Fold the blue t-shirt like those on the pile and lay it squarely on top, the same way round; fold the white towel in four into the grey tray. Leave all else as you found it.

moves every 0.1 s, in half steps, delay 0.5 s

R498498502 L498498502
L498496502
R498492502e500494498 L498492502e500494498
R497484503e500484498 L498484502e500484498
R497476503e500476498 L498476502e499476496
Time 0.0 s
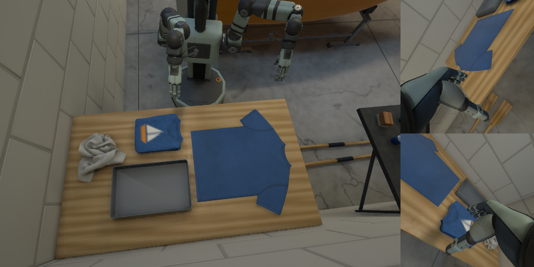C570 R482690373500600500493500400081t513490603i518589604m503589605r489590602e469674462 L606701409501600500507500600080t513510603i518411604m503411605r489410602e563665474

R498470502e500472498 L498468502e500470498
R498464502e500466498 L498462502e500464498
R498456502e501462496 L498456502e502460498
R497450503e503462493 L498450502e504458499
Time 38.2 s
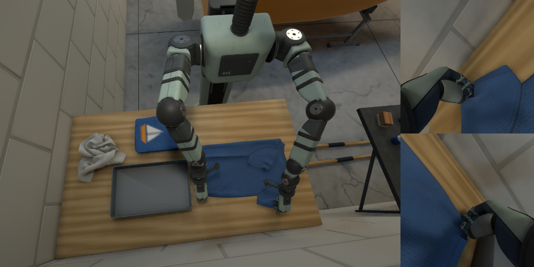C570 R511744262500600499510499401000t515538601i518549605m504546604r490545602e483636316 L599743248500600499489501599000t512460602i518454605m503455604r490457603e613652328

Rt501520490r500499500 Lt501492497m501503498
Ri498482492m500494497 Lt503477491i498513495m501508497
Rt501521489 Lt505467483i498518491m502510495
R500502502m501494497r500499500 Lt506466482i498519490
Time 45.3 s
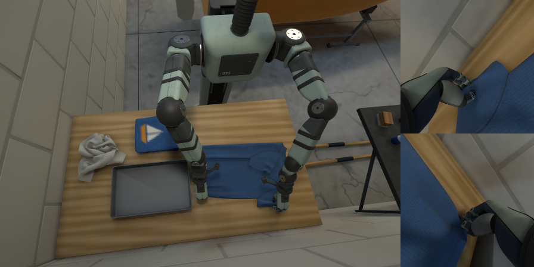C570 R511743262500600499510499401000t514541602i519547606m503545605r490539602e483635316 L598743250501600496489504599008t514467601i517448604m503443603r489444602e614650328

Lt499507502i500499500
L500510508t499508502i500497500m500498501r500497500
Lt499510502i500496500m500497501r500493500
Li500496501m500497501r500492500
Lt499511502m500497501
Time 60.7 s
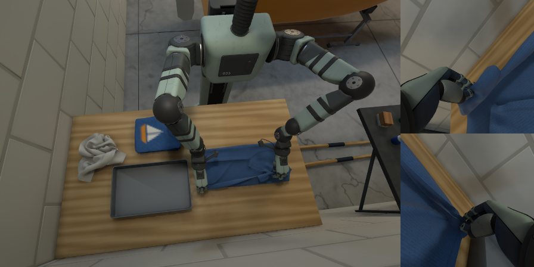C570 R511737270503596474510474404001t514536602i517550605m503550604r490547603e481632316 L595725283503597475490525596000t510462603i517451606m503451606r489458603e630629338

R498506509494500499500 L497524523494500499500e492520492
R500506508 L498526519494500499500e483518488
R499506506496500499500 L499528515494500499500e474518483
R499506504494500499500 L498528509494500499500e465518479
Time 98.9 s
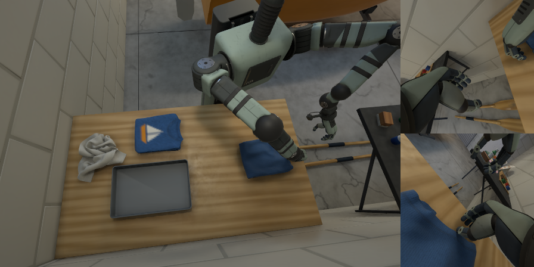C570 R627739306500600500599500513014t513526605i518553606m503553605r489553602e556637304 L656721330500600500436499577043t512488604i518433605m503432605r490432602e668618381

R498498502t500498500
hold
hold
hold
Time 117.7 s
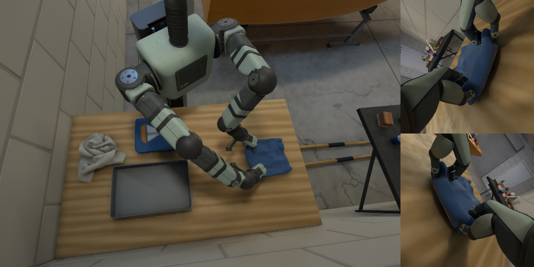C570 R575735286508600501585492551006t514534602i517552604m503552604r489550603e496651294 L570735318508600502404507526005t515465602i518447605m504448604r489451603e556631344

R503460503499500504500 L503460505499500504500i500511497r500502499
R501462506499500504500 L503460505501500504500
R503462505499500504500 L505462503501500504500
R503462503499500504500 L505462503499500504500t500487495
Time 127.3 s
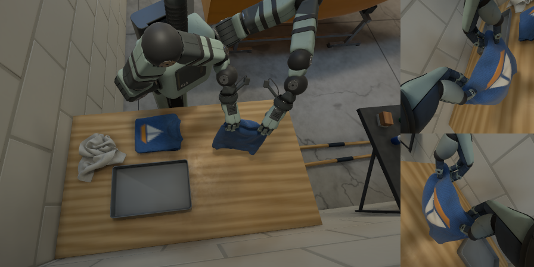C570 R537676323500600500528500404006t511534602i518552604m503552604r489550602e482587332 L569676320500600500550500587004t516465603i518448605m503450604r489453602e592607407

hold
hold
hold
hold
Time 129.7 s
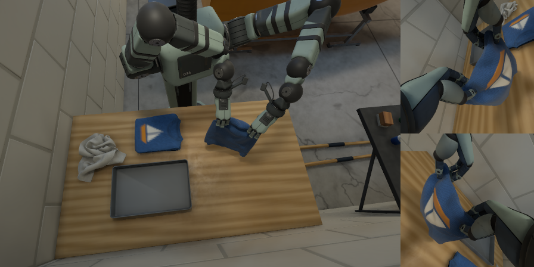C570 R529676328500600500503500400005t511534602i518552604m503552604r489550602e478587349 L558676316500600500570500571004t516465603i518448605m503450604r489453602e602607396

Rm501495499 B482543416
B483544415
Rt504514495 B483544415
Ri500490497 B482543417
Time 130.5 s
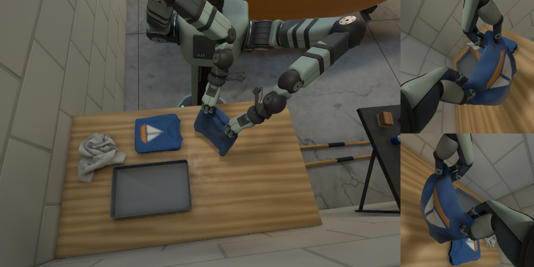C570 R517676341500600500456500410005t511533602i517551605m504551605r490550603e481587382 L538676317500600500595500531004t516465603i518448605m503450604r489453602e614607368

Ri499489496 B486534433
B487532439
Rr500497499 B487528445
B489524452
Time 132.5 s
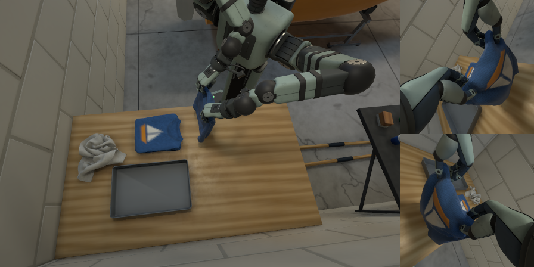C570 R513676361500600500414500449005t511533603i517551605m504551605r489549603e508587417 L518676330500600500597500474004t516465603i518448605m503450604r489453602e608607329

R490528500502500489500 L487528499502500491500
R489530498502500489500 L488528501502500489500
R488528501500500492500 L490528500500500490500
R490528502500500492500 L490526500500500492500
R492526502502500491500 L490526502500500492500
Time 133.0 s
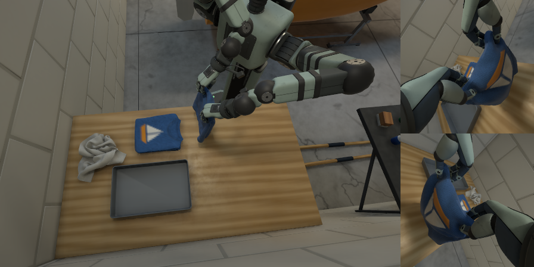C570 R513677361501600500414501449005t511533603i517551605m504551605r489549603e507587417 L518677330501600500597499474004t516465603i518448605m503450604r489453602e607607329

R492526500502500491500 L490528502502500491500
R494518499501500494500 L494518499501500494500
L496506501
R501500504
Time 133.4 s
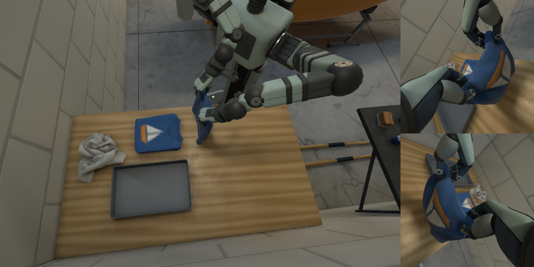C570 R511684360508600501415508448005t511533603i517551605m504551605r489549603e502590414 L515684329508600501596492474004t516465603i518448605m503450604r489453602e600607328

hold
hold
hold
hold
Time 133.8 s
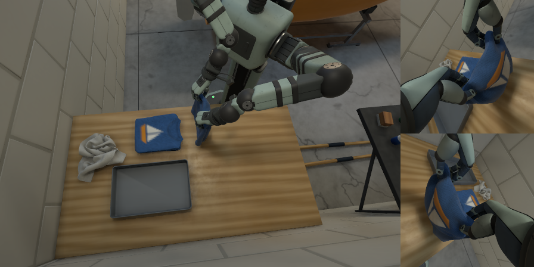C570 R509689360513599502415513449005t511533603i517551605m504551605r489548603e497593412 L514689329514599502596487474004t516465603i518448605m503450604r489453602e594608327

L498498502
L498498502
hold
hold
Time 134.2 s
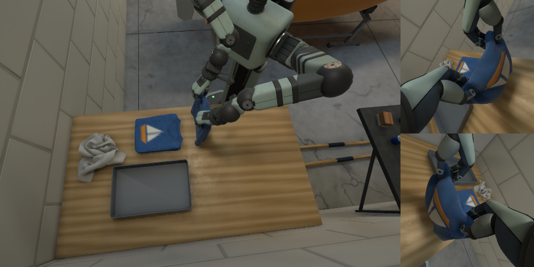C570 R510688360513599502415513449005t511533603i517551605m504551605r489548603e497593412 L514688329513599502596487474004t516465603i518448605m503450604r489453602e594608327

hold
hold
B501499500
B508493500
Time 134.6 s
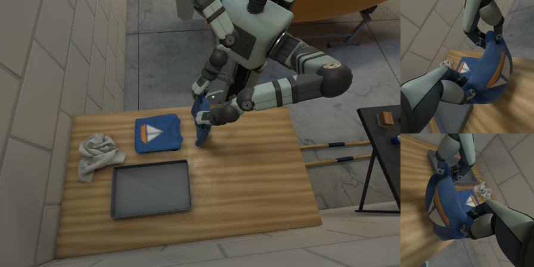C570 R509689360513599502415513449005t511533603i517551605m504551605r489548603e497593412 L513688329513599502596487474004t516465603i518448605m503450604r489453602e594608327

B519483500
B530473500
B538466500
B543462500
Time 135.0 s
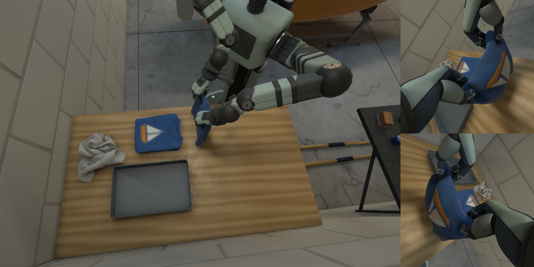C570 R509688360513599502415513449005t511533603i517551605m504551605r489548603e497593412 L513688329513599502596487474004t516465603i518448605m503450604r489453602e594608327

B544462500
B539466501
B532471501
B522480500
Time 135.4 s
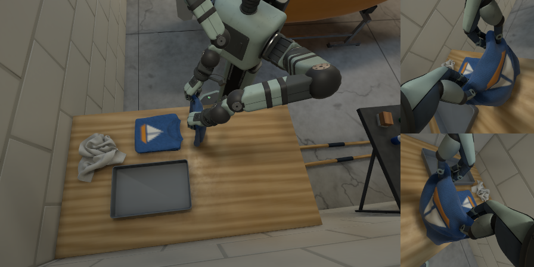C570 R498688358513599502415512449005t511533603i517551605m504551605r489548603e487593410 L502688327513599502596488474004t516465603i518448605m503450604r489453602e583608326

B511490500
hold
hold
hold
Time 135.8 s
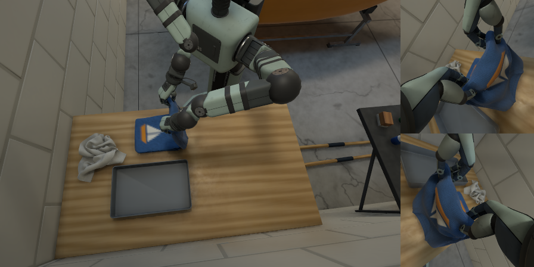C570 R473689354514599502415513448005t511533603i517551605m504551605r489548603e464593406 L477689323514599502596487474004t516465603i518448605m503450604r489453602e561608322

hold
hold
hold
hold
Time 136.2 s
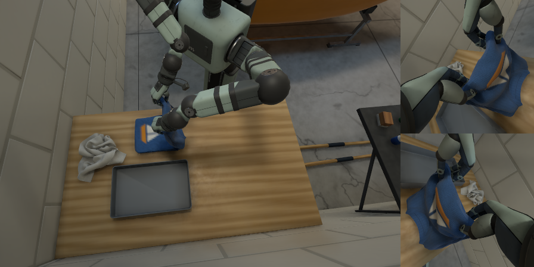C570 R468688354514599502415513448005t511533603i517551605m504551605r489548603e456592405 L472688322514599502596487474004t516465603i518448605m503450604r489453602e553608321

hold
hold
hold
hold
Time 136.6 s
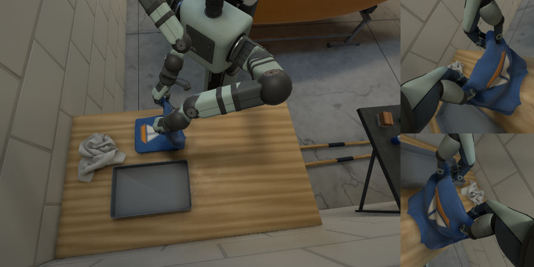C570 R468689353513599502415513448005t511533603i517551605m504551605r489548603e456593405 L473689322514599502596487474004t516465603i518448605m503450604r489453602e553608321

hold
hold
hold
R492506500500500498500 L492506502500500498500
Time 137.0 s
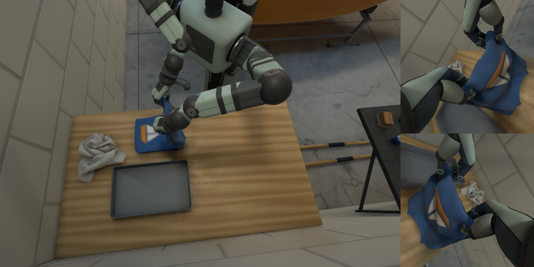C570 R469688353513599502415513448005t511533603i517551605m504551605r489548603e456593405 L473688322513599502596488474004t516465603i518448605m503450604r489453602e553608321

R481512498499500496500 L481512498501500496500
R474516496501500496500 L475516498501500496500
R475518498501500496500 L475518498501500496500
R477516497501502494500 L479516497501500496500
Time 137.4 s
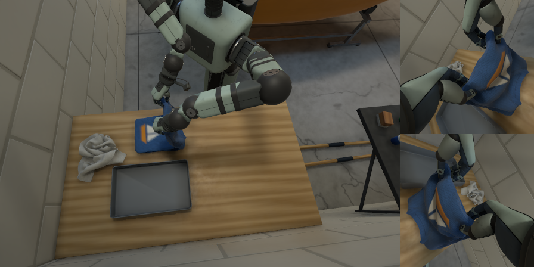C570 R469689353513599502415513448005t511533603i517551605m504551605r489548603e456593405 L473688322514599502596487474004t516465603i518448605m503450604r489453602e553608321

R479514499 L481516496499500494500
R477516497499500496500 L479516499499500494500
R477516497499500494500 L479516499501500496500
R477520497501500494500 L477518497501500496500
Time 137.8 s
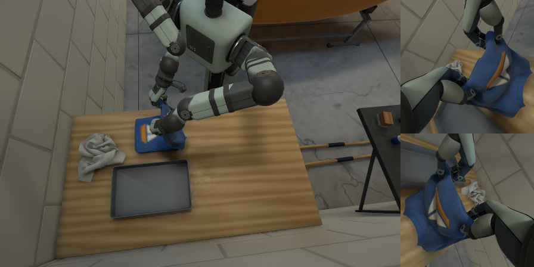C570 R465691352516599503416515448005t511533603i517551605m504551605r489548603e453594404 L469691321516599502595485474004t516465603i518448605m503450604r489453602e548609321

R479520497501500496500 L479522497501500496500
R481522498501500496500 L479524499501500494500
R481522498501500494500 L481522498501500494500
R479522499501500494500 L481522498499500494500
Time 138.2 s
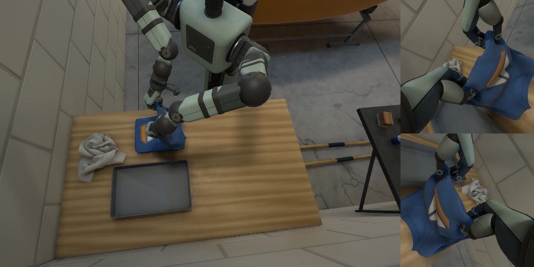C570 R460695351520598503416518449005t511533603i517551605m504551605r489548603e448597404 L465695320520598503595481474004t516465603i518448605m503450604r489453602e541611321

R479522499499500494500 L479522499499500494500
R479522499499500494500 L479522499501500494500
R479522499501500494500 L481522498501500496500
R481524498 L481524498501500496500
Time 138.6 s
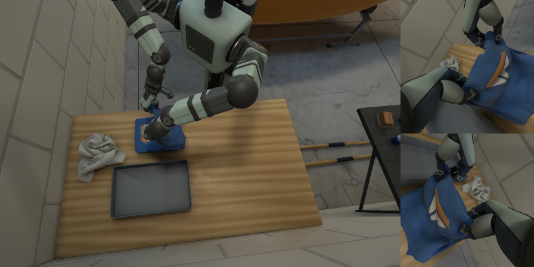C570 R456700350523597504417522449005t511533603i517551605m504551605r489548603e443600403 L460700319524597504594478474004t516465603i518448605m503450604r489453602e534614321

R483524498501502496500 L483524498501500496500
R484524500501500496500 L484524500499500496500
R482524500499500496500 L484524500499500496500
R482524500499500496500r500497499 L482524500501500496500
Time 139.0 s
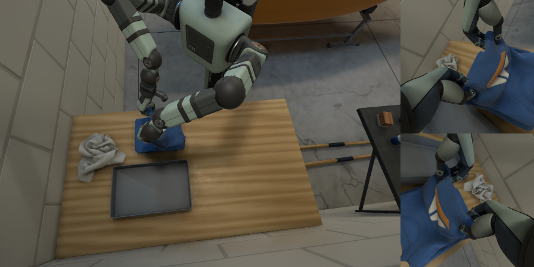C570 R451705349528596504418526449005t511533603i517551605m504551605r489548603e438604403 L456705318528596504593474474004t516465603i518448605m503450604r489453602e526618322

R481524498501500494500 L481526498501500496500
R481526498 L483526498499500496500
R483524498501500496500 L484524500499500496500
R492514500 L492514502
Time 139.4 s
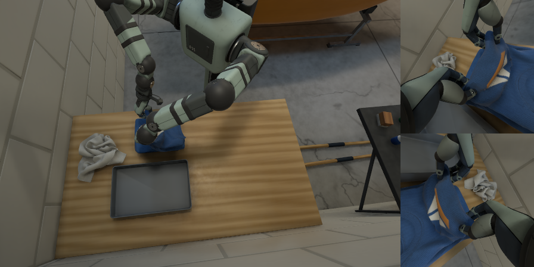C570 R447710348531595505419529449005t511533603i517551605m504550605r489548603e434608403 L452710317531595504592471474004t516465603i518448605m503450604r489453602e520623324

hold
hold
L502496502500500500500
hold
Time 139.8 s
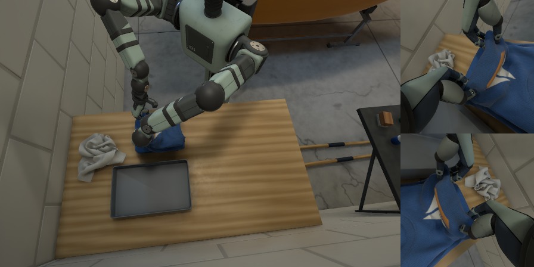C570 R443716348534594505420532449005t511533603i517551605m504550605r489548603e430613402 L448716316535594505591468473004t516465603i518448605m503450604r489453602e513628326

hold
hold
hold
L504498501
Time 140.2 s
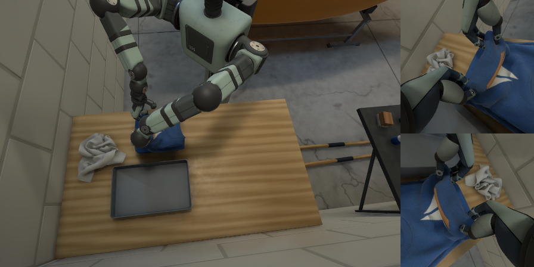C570 R442717348535593505420533449005t511533603i517551605m504550605r489548603e428614402 L447717316535593505591467474004t516465603i518448605m503450604r489453602e511630326

R504498501 L506498501
hold
hold
hold
R494506501500502498500 L494508501500500498500
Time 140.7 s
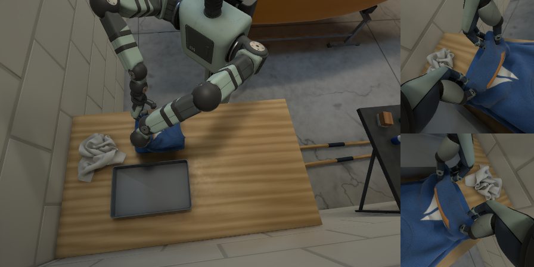C570 R442717347535593505420533449005t511533603i517551605m504550605r489548603e428614402 L447717316535593505591467473004t516465603i518448605m503450604r489453602e511630327

R488514503 L488516501501502496500
R484520502499502496500 L484518502
R484518500 L482518502502502498500
R484518502501500496500 L484518502499500496500
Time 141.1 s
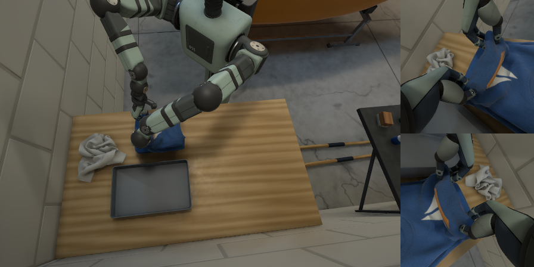C570 R443717347535593505420533449005t511533603i517551605m504550605r489548603e429614402 L447717316535593505591467473004t516465603i518448605m503450604r489453602e511630326

R486516501 L486518503499500496500
R486516501499502496500 L486518501500502498500
R486518501m500494498 L486518501502502498500
R486518501500502498500 L488518501
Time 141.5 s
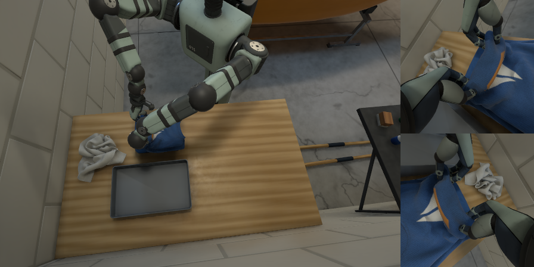C570 R440720347537593504420535450005t511533603i517551605m504550605r489548603e427616402 L444720316537593505590465472004t516465603i518448605m503450604r489453602e508634328

R488518501502502498500 L488518503500502498500
R490518502 L490518500
R490516502500502500500 L488516503500502498500
R490516502500502498500 L490518502
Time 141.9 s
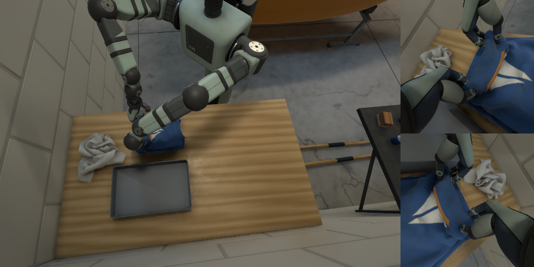C570 R437724347540592504421537451005t511533603i517551605m504550605r489548603e424620403 L441724316540592505588463471004t516465603i518448605m503450604r489453602e503640332

R490516502 L491516504
R494510501 L497508503
Rt503517493
R502502502
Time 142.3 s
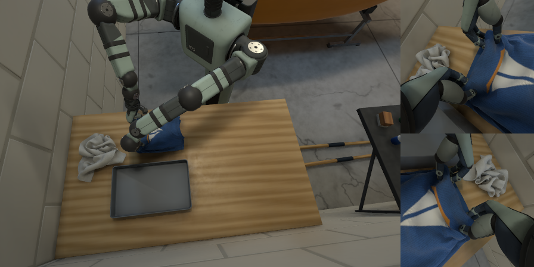C570 R434728347541591505421538452005t511533603i517551605m503550605r489547603e423623403 L437728316541591505588462471004t516465603i518448605m503450604r489453602e498648336

hold
Rt503515494
R500500502500500502500t503513495i500491497m500496498 L502500502500500502500i499511497m500504499
R498498500499500504500t502512496i500492497 L500498502499500504500t498487495
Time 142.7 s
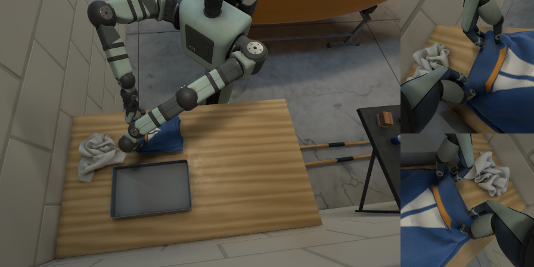C570 R432731347542591504421539452005t512533603i517551605m503550605r489547603e421625403 L435731316542591504587461470004t517466603i518448605m503450604r489453602e496656340

R498498500499500506500t502508497i500494498m500497498r500499499 L500498502499500506500t498492496i500509497m500503499r500499500
R498498500500500508500t501501499i500497499m500500499r500502499 L498496502499500506500t497501500i500504499m500500499r500496500
R496498501499500506500t501493501i500503500m500504500r500507499 L498496500499500506500t496509501i500498500m500495500r501493500
R496498501499500506500t500495501i500501500m500501500r501505500 L498496500499500506500t496507501i500499500m500497500r501495500
R496496501499500506500t500492501i500504500m500505500r501507500 L498496502499500506500t496510501i500496500m500494501r500494500
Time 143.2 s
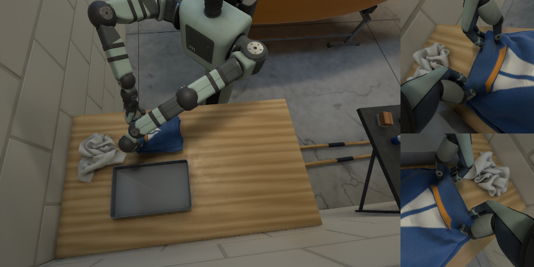C570 R432731347542591504421538452005t512533603i517551605m503550605r489547603e421626403 L435731316542591505587462470004t517465603i518447605m503450604r489453602e496656340

R498496500499500506500t500495500i500502500m500501500r500503500 L500496502499500506500t497506501i500498500m500499501r500498500
R498496500499502506500t500492500i500504500m500505500r500505500e501506496 L500494502500500508500t498509500i500496500m500496500r500495500
R498496500499500506500t500496500i500501500m500501500r500501500 L500494502499500506500t498505500i500499500m500499500r500498500
R496496501499500506500t500495500i500503500m500504500r500504500 L500496502499500506500t500505500i500496500m500496500r500495500
